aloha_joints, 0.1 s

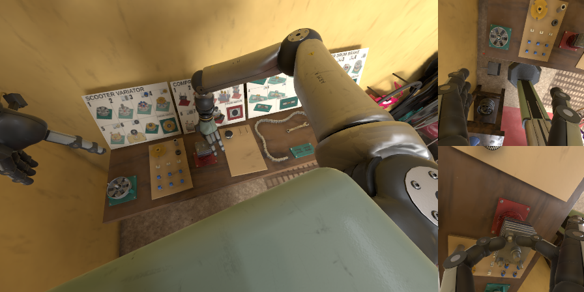R joints 96 25 -118 89 -65 13 -42, 531 -140 129, -12 5 -99, -96 -28 10, 13, tips 0 -17 129, 23 93 137, 0 14 130, -23 93 137. L joints 153 45 -130 126 -74 38 -109, 415 250 421, 0 0 -100, 0 -100 0, 126, tips 0 76 145, 23 -74 147, 0 -74 147, -23 -74 147. Torso joints 863. Base. Head -23 57. Camera 120 -27 737, 50 -21 -84, -39 -92 0
[2.662, 0.788, -2.276, 2.202, -1.283, 0.658, -1.900, 1.00, 0.000, 0.076, 0.145, 0.023, -0.074, 0.147, 0.000, -0.074, 0.147, -0.023, -0.074, 0.147, 1.669, 0.438, -2.055, 1.549, -1.132, 0.224, -0.740, 0.10, 0.000, -0.017, 0.129, 0.023, 0.093, 0.137, 0.000, 0.014, 0.130, -0.023, 0.093, 0.137, 0.863, 0.000, 0.000, 0.000, -0.399, 0.992]

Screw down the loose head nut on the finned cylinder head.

[2.660, 0.789, -2.277, 2.203, -1.282, 0.656, -1.899, 1.00, 0.000, 0.076, 0.145, 0.023, -0.074, 0.147, 0.000, -0.074, 0.147, -0.023, -0.074, 0.147, 1.714, 0.420, -2.133, 1.565, -1.062, 0.259, -1.192, 0.12, 0.000, -0.019, 0.128, 0.023, 0.097, 0.134, 0.000, 0.015, 0.130, -0.023, 0.097, 0.134, 0.864, 0.000, 0.000, 0.000, -0.398, 0.992]
